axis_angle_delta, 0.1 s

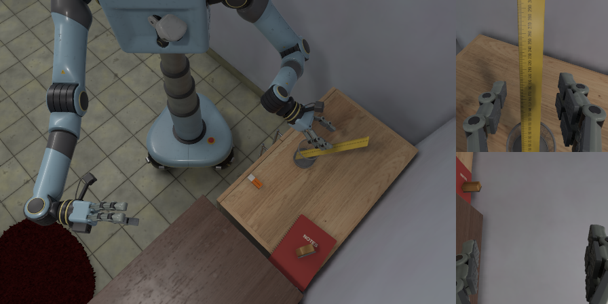R 688 -23 330, 8 100 -1, 0 1 100, 104. L 409 546 211, 35 82 -46, 92 -39 0, 56. Camera 845 210 1139, -38 1 -92, 0 100 1

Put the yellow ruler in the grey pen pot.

right position: 0.0 0.0 0.0
left position: -1.4 -3.4 1.8; rotation: 0.13 0.07 0.99 0.2
